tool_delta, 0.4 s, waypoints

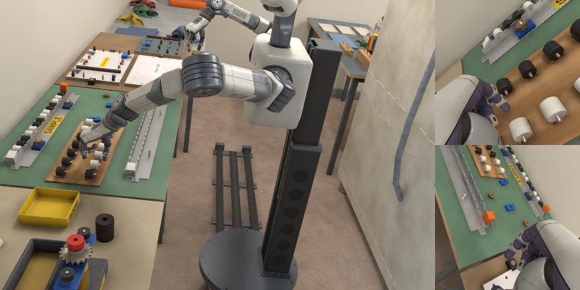R -35 588 1952, 0 100 0, -77 0 -63, 25, tips 15 19 124, 15 75 125, 6 43 74, -10 40 66, -21 39 59. L -310 766 1234, 0 100 0, 100 0 0, 32, tips 15 -14 124, 15 -79 126, 6 -44 74, -10 -40 66, -21 -39 60. Base. Camera 813, 6 48 88, 99 -12 0

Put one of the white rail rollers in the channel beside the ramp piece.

R500500500t500501501m500500500r500500500l500500500 L499500512500500500491t500494500i500507500m500500500r500500500l500500500 B500500500
